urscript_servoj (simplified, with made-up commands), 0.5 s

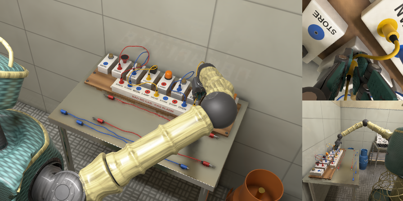R joints 118 38 36 83 -56 -40 -13, 918 -315 931, 28 20 -94, -60 80 -1, 13. Torso joints 651. Base. Camera -319 -665 2198, 62 30 -72, 47 -88 4
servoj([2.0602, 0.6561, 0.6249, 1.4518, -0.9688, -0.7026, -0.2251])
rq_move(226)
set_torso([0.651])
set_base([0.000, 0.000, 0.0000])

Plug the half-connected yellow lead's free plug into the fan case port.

servoj([2.0659, 0.6447, 0.6177, 1.4458, -0.9665, -0.7208, -0.2221])
rq_move(191)
set_base([0.000, 0.000, -0.0003])
